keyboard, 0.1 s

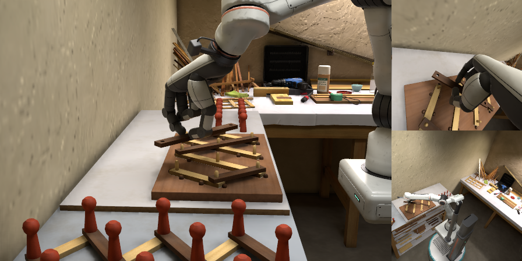R -18 263 954, -1 100 0, -67 -1 74, 6, tips 25 47 155, 26 83 157, 9 64 89, -15 61 79, -31 59 72. Base. Camera 363, 0 25 97, 100 1 0

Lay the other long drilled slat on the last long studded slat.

> d9 f6 w1 e3 x6
